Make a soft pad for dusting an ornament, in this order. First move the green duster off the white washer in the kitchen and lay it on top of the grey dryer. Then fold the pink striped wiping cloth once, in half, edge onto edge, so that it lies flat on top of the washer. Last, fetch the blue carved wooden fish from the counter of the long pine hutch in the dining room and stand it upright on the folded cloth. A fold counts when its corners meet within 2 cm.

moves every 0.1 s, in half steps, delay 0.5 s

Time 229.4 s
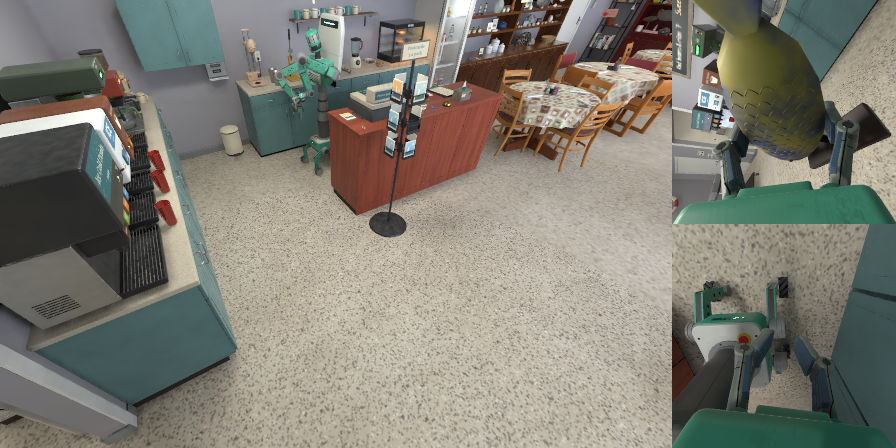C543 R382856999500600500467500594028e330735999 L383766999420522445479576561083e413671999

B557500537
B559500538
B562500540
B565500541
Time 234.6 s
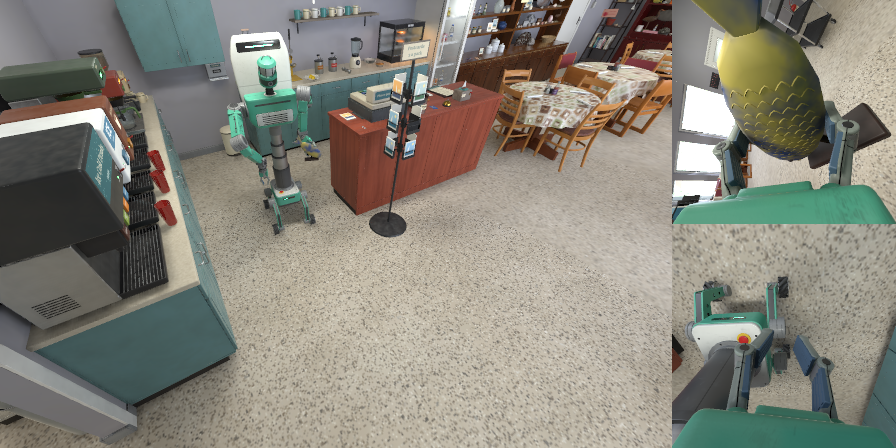C543 R341856768500600500401500487028e323735720 L449766745537523410436576493083e439671780

B505501500
B510501500
B515501500
B520502500
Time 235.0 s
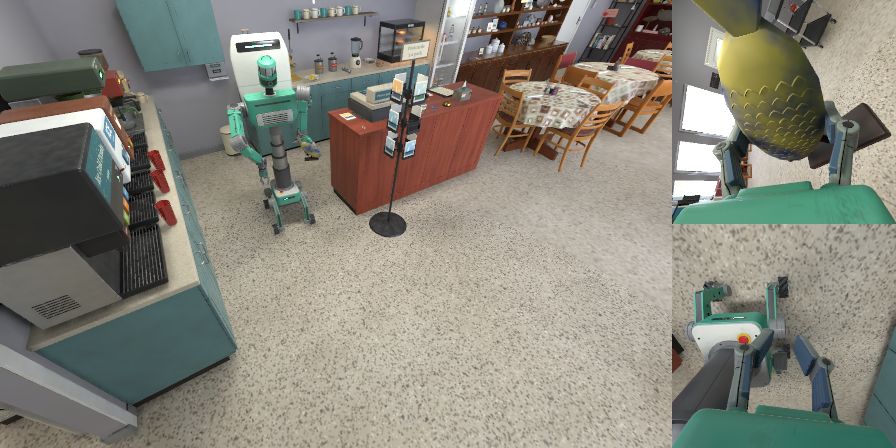C543 R340856768500600500401500487028e323735720 L449766745537523410436576493083e439671780

B525503500
B529503500
B533503500
B538504500
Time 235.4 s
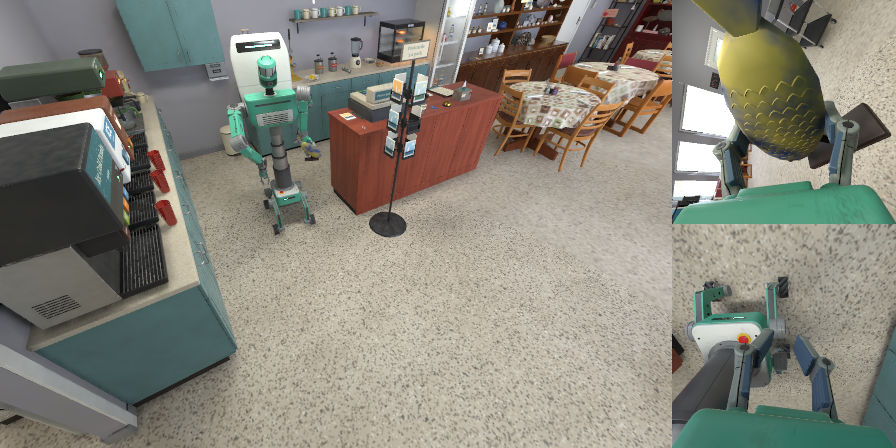C543 R341856767500600500401500487028e324735719 L449766744537522410436576493083e440671778

B542504501
B546504501
B549505500
B553506500
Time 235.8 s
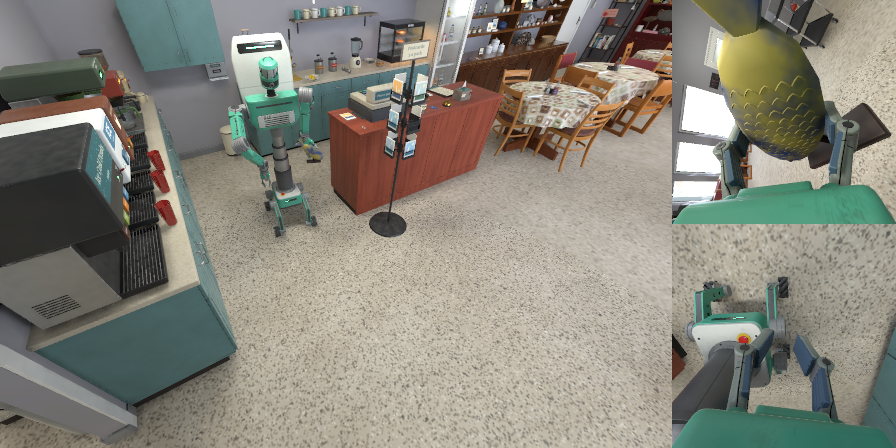C543 R346856758500600500401500487028e329735710 L454766735537523410436576493083e445671769

B556506500
B560506500
B562506500
B565506501
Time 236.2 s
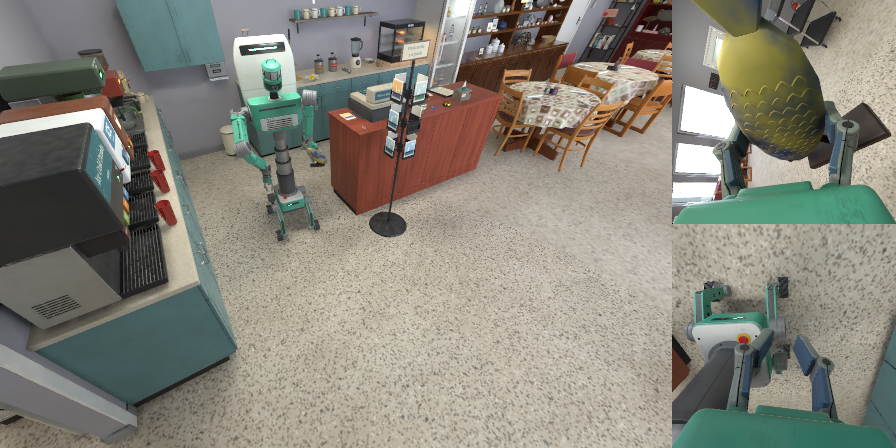C543 R354856742500600500401500487028e337735695 L463766720537523410436576492083e453671754

B567506501
B570507500
B572507500
B574508500
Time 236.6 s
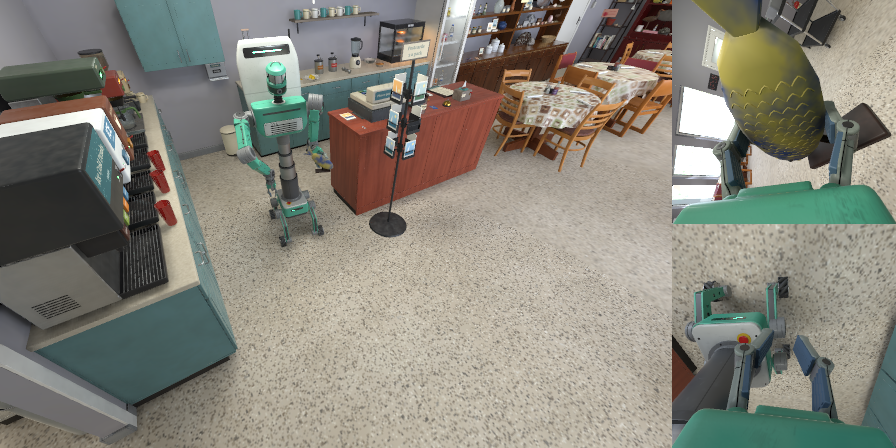C543 R367856719500600500401500487028e351735668 L475766696537523410436576493083e468671728

B575508501
B576508500
B576507500
B577507500
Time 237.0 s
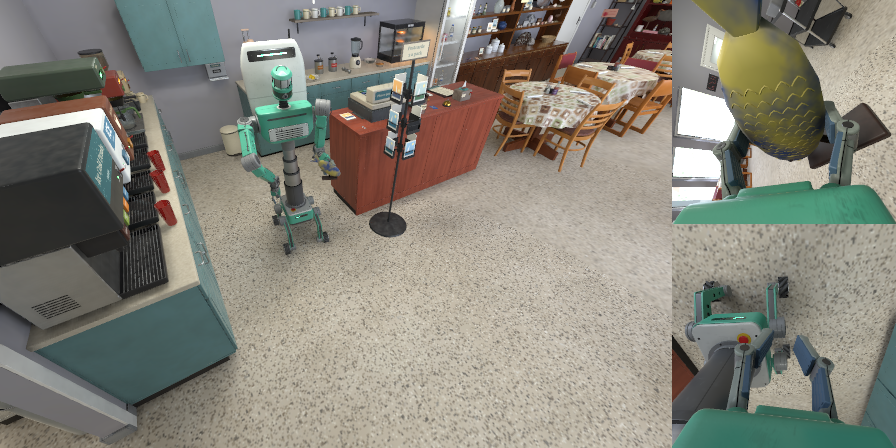C543 R381856693500600500401500487028e365735642 L489766671537522410436576492083e482671702

B578508501
B578508501
B577508500
B577507500
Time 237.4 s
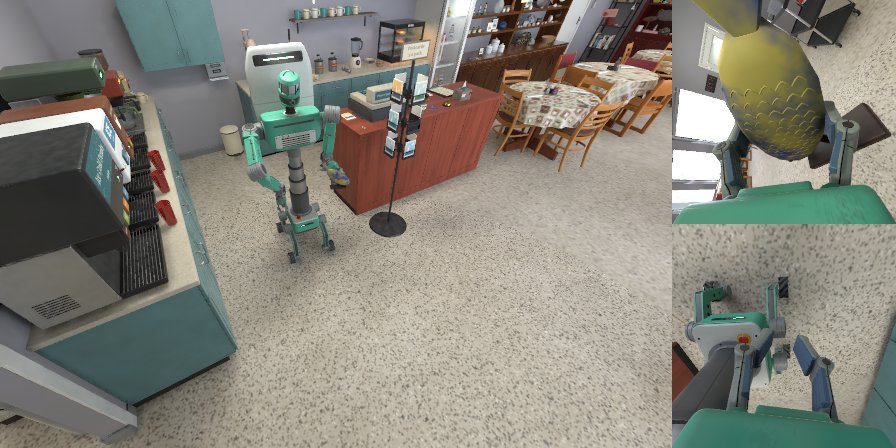C543 R396856665500600500401500487028e381735614 L505766643537523410436576492083e497671674

B576507500
B575507501
B573508501
B572508500
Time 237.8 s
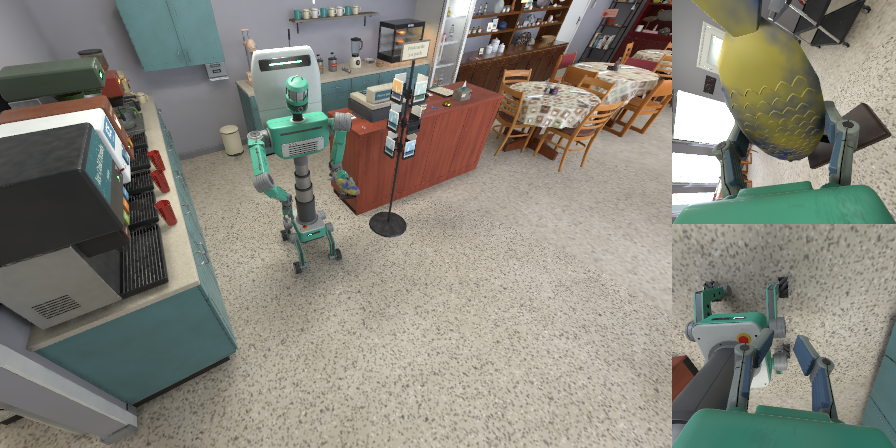C543 R410856640500600500401500487028e393735592 L518766618538523410436576492083e509671652

B570507500
B567506500
B564506501
B562506500
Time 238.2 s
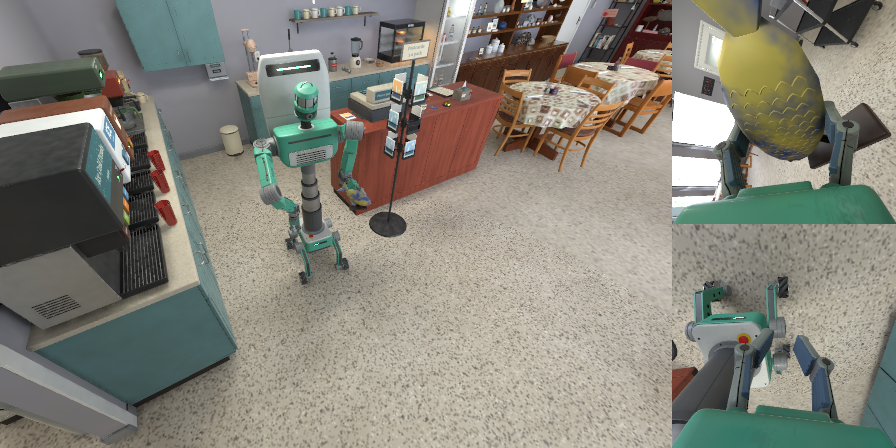C543 R427856608500600500401500487028e412735557 L536766586538523410436576492083e528671617

B559506500
B556506500
B551505501
B548505500
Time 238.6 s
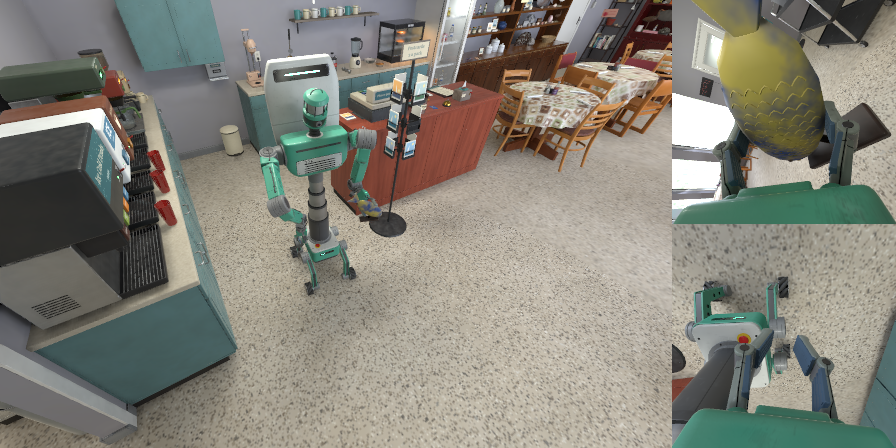C543 R440856586500600500401500487028e423735538 L548766564538523410436576492083e538671598

B545505500
B541504500
B536503501
B532503500
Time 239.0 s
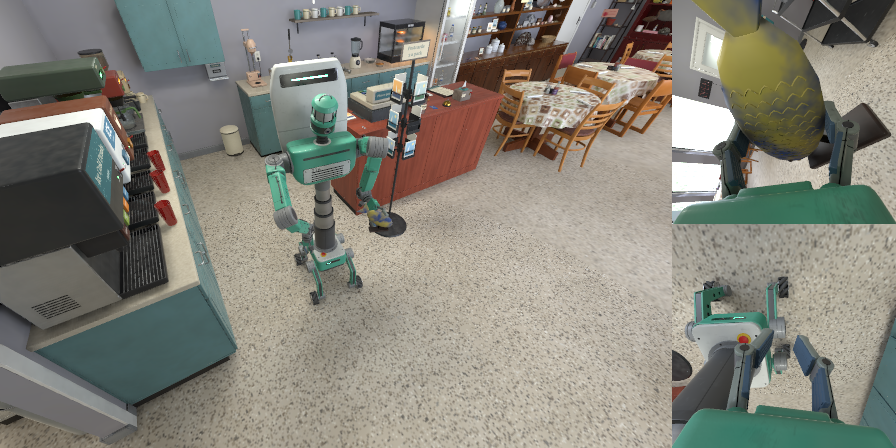C543 R452856563500600500401500486028e435735516 L560766541538523410436576492083e551671576

B528503500
B523503500
B519502500
B514501500
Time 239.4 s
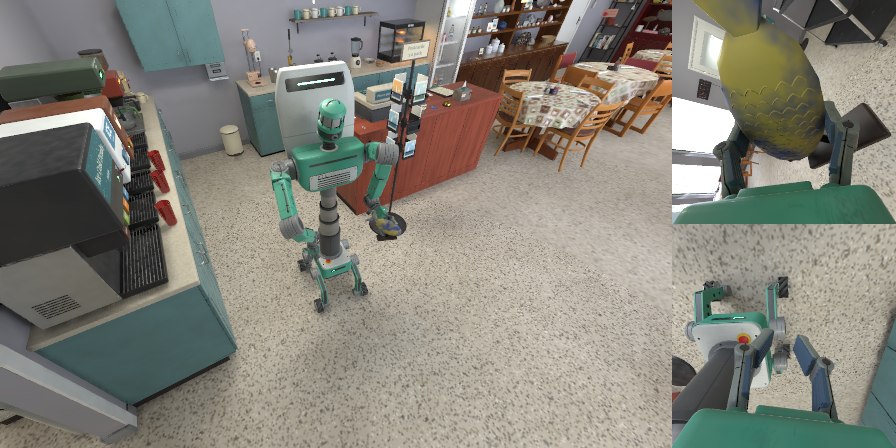C543 R461856547500600500401500486028e444735499 L570766525538523410436576492083e560671559

B509501500
B504500500
B503500499
B505500497
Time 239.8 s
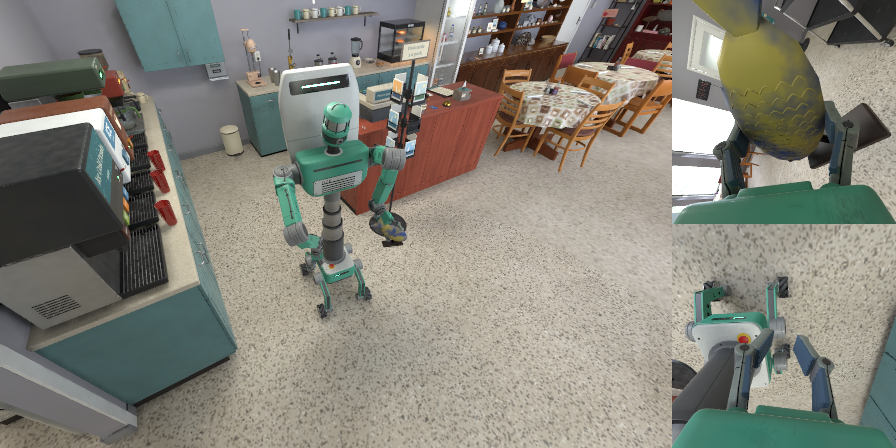C543 R467856536500600500401500486028e450735488 L576766514538523410436576492083e566671548

B509500493
B514499490
B520499487
B525499483
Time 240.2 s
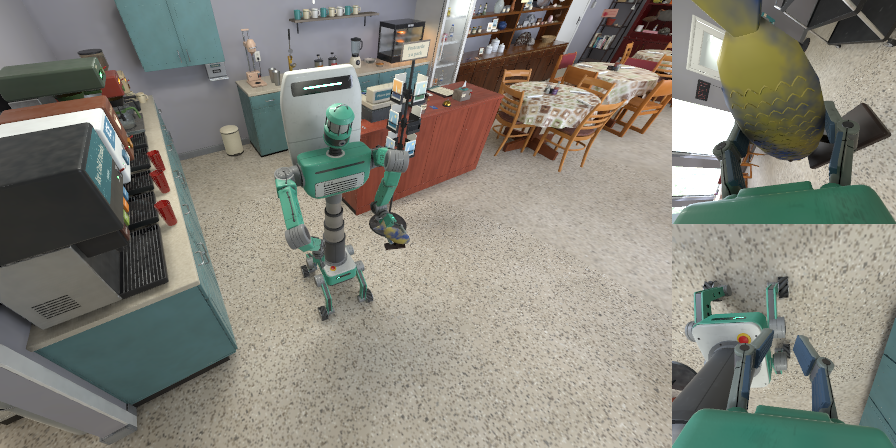C543 R469856532500600500401500486028e452735484 L578766510538523410436576492083e568671545

B529498480
B533498477
B537497474
B541497471
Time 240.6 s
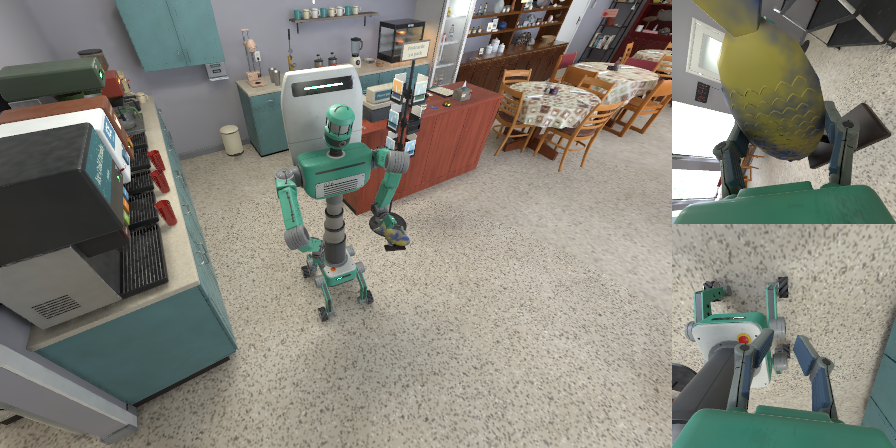C543 R469856529500600500401500489028e451735480 L577766505536522409436576493083e568671537

B545497469
B549497466
B553496463
B556495461
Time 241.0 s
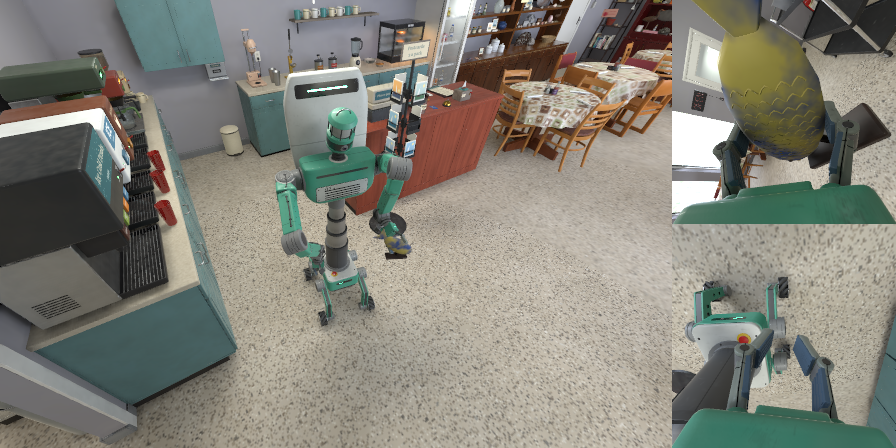C543 R469856518500600500400500495028e447735470 L575766488530523407435576497083e568671519

B559495459
B562495456
B565495454
B568494453
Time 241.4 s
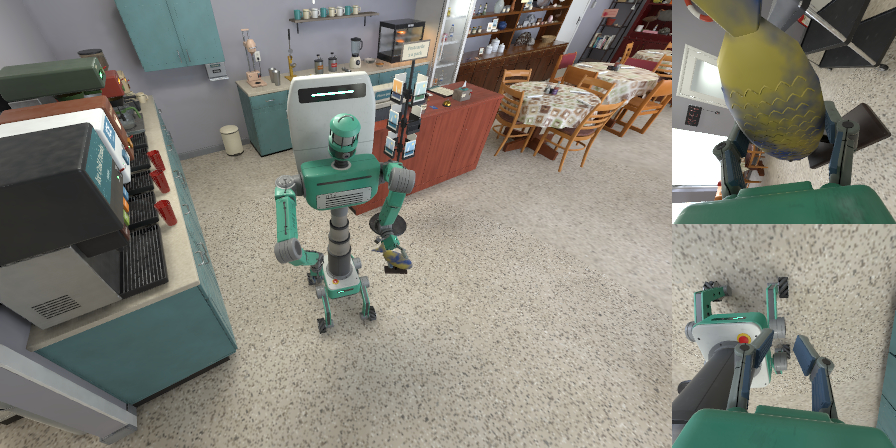C543 R468856504500600500400500503028e443735460 L571766465523523405435576503083e567671500

B570494452
B572494450
B574494449
B575493447
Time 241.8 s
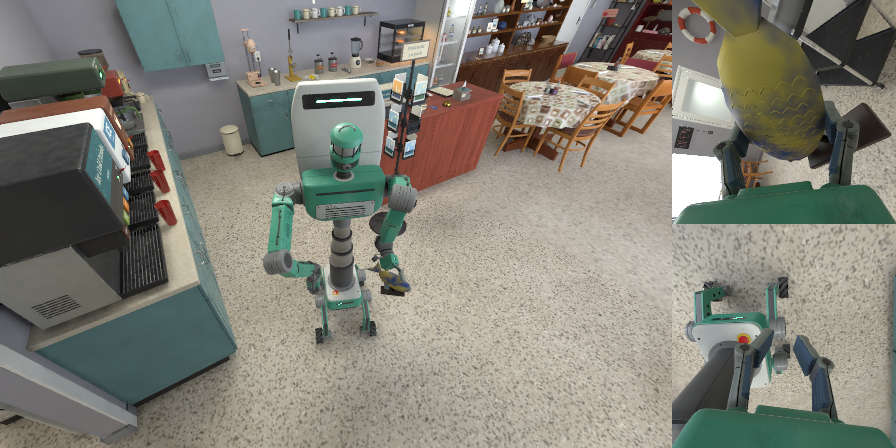C543 R464856485500600500401500515028e433735443 L561766433511523403436576510083e561671469

B576493447
B577493446
B578493446
B578492445
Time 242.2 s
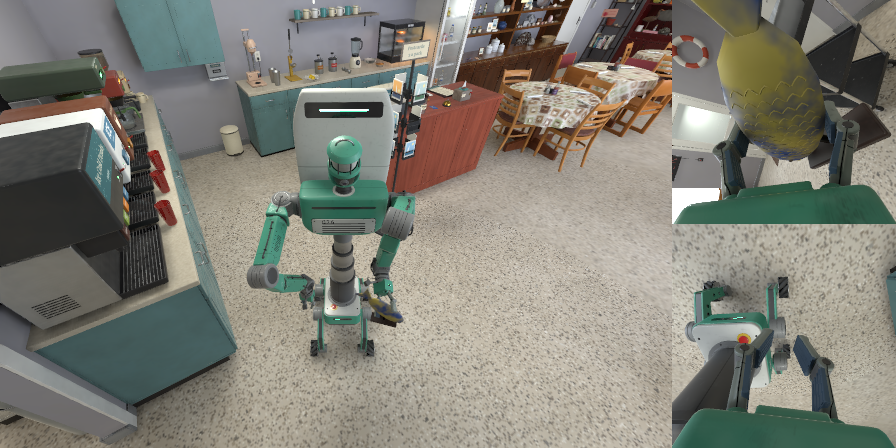C543 R456856462500600500404500529028e420735425 L545766397497523403438576519083e550671432

B577493446
B578493446
B577493446
B576493447
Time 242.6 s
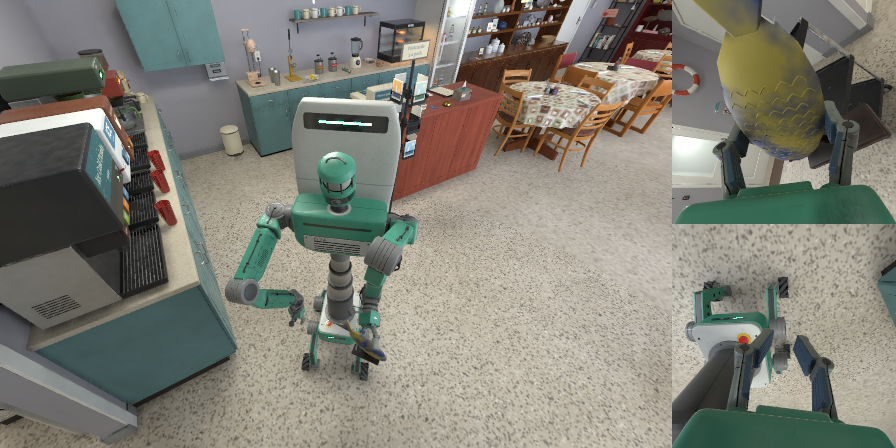C543 R444856438500600500410500543028e402735408 L522766361482523404442576529083e532671395

B575493448
B573493449
B571494450
B569494451
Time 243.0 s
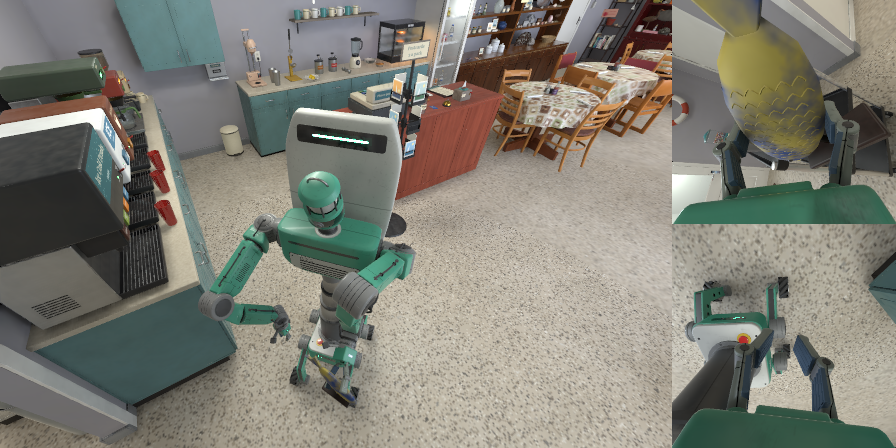C543 R427856417500600500418500557028e382735393 L492766328467523408447576538083e508671359

B567494453
B564495455
B562495457
B559495459
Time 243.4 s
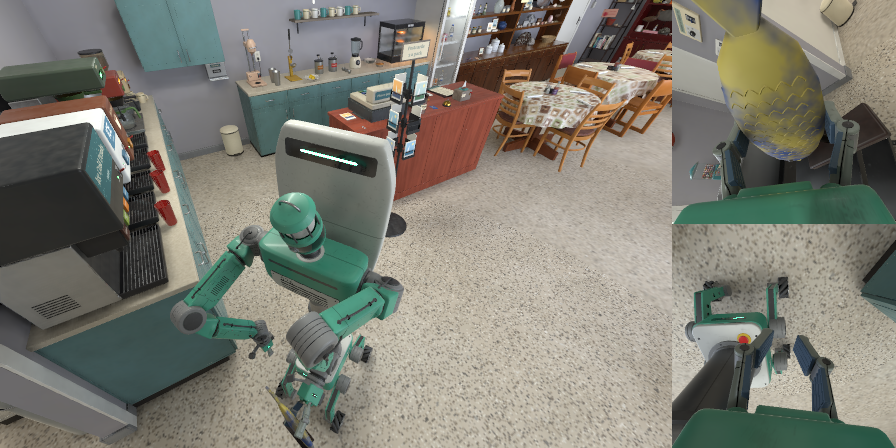C543 R406856397500600500429500570028e354735380 L455766297452523415454576546083e472671323

B556496461
B551497464
B548497466
B545496469
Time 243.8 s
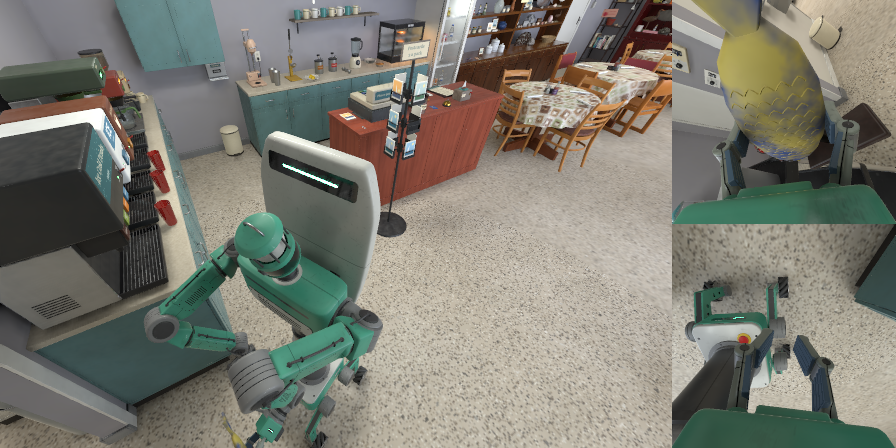C543 R389856385500600500438500578028e339735376 L426766281442523422460576551083e450671307

B541497472
B536497475
B531498478
B527499481
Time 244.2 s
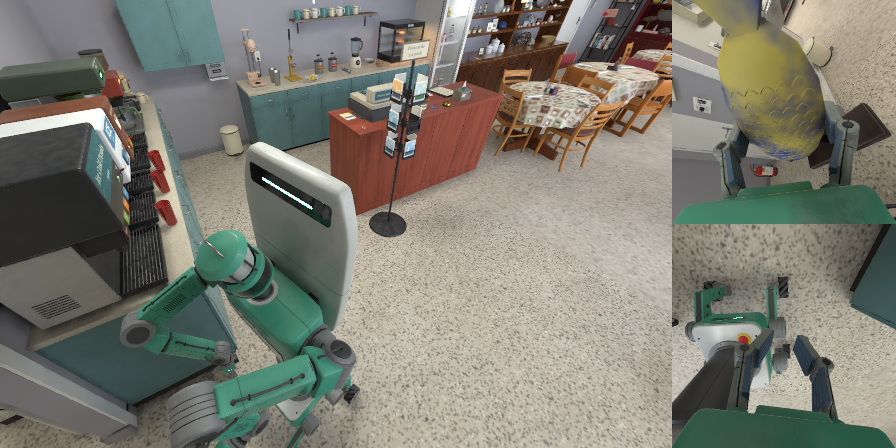C543 R372856376500600500447500585028e321735372 L396766268433523429467576556083e423671291

B523499484
B519499487
B514499490
B509500494
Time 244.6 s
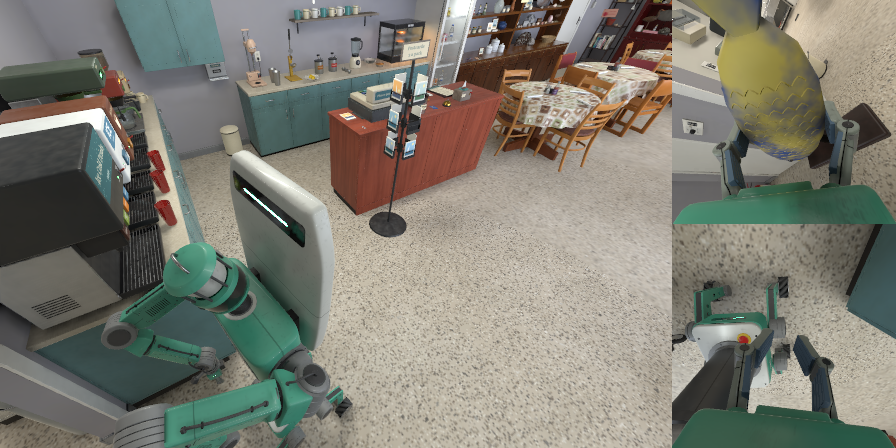C543 R357856370500600500455500589028e305735371 L371766260427523435472576558083e399671280

hold
B503500499
B506500499
B512500499
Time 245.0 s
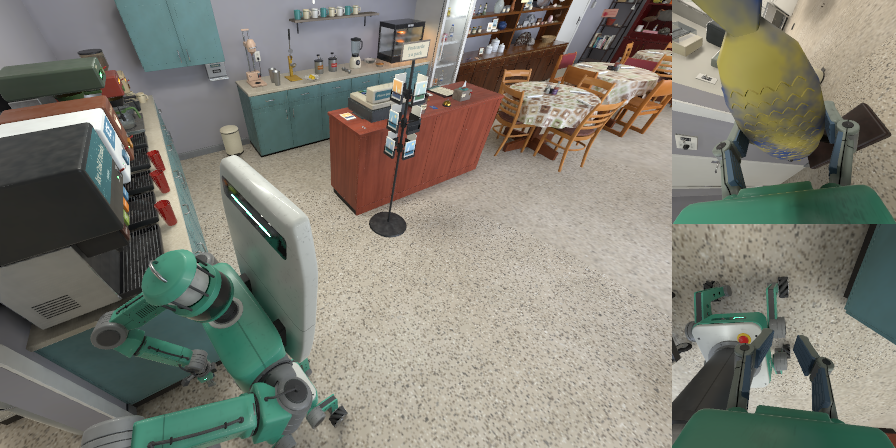C543 R350856368500600500459500591028e300735371 L360766258425523438474576559083e390671277

B517500499
B523501498
B529501497
B534501497
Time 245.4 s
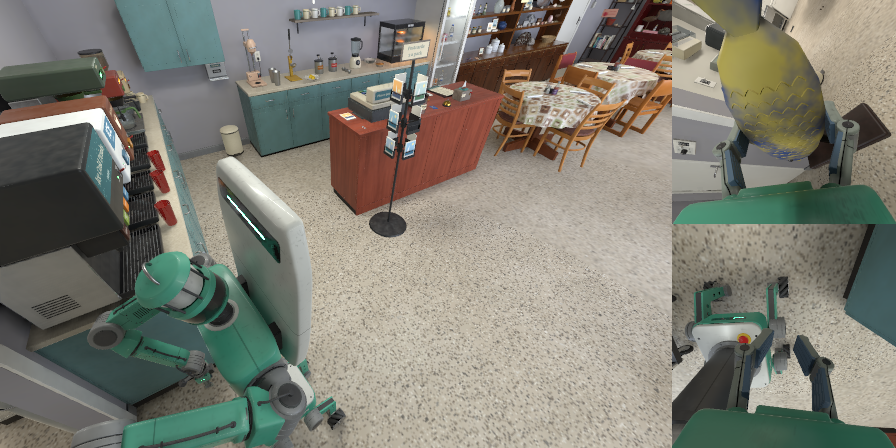C543 R349856367500600500460500592028e298735370 L357766257424522439475576560083e387671275

B539501496
B544501496
B549501496
B552501495
